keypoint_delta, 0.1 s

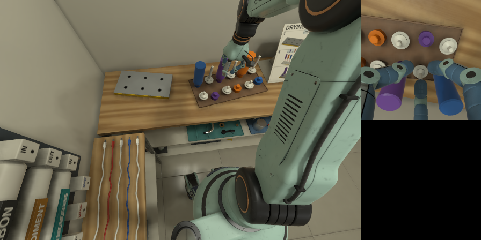R 214 495 487, 0 100 0, -99 0 12, 22, tips 0 -19 147, 16 9 146, -16 9 146. Base. Head -14 64. Camera 1507, 0 90 44, 100 0 0

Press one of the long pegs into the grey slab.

R500500500504500500495500501t500500499i500500500m500500500 B508504496
